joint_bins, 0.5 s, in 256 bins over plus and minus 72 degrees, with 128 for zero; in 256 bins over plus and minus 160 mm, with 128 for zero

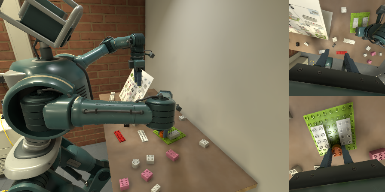R joints 87 17 -103 82 -91 76 -130, 490 -43 786, 0 0 -100, 27 -96 0, 30. L joints 113 33 -90 105 -67 97 -106, 396 102 1035, 0 0 -100, 0 -100 0, 49. Torso joints 314. Base. Camera 191 -659 1287, 28 88 -39, 95 -30 0

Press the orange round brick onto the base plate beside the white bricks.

129 128 128 129 128 129 128 47 128 128 128 128 128 128 128 113 128 128 128 128
